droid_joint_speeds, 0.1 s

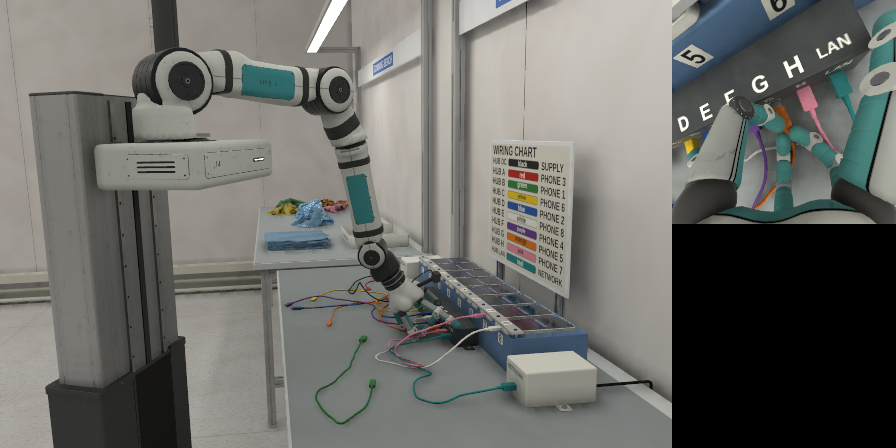R joints -55 84 82 -132 24 -27, 475 457 865, 53 22 -82, -68 -47 -56, 10, tips 0 -12 132, 112 -36 129, 9 11 133, -8 10 133, -112 -36 130. Torso joints 994. Base. Camera 636 -948 1366, -27 95 -16, 96 27 -3

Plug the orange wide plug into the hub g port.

[0.01, 0.02, -0.05, 0.03, -0.02, -0.05, 1.00, 0.000, 0.000, 0.000, 0.000, 0.000, 0.000, 0.000, 0.000, 0.000, 0.000, 0.000, 0.000, 0.000, 0.000, 0.000, 0.000, 0.000, 0.000, 0.00]
